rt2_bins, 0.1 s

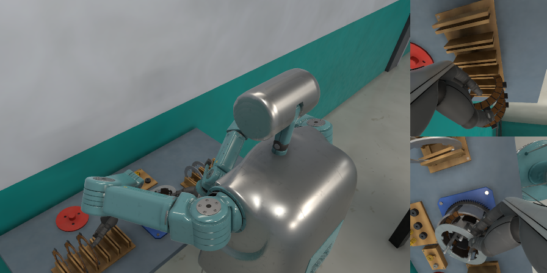R 387 6 124, 82 48 -32, -25 -21 -95, 0, tips 14 40 123, 21 51 125, 1 51 124. L 414 332 123, -37 91 -21, -50 0 86, 20, tips 15 -22 124, 15 -72 125, 6 -43 74. Base. Camera -261 653 1142, 50 -61 -62, -72 -69 9

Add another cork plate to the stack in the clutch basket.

0 128 128 126 128 128 128 255 128 128 128 128 128 128 128 128 128 128 132 128 129 129 128 202 128 128 128 128 128 128 128 128 128 128 128 128
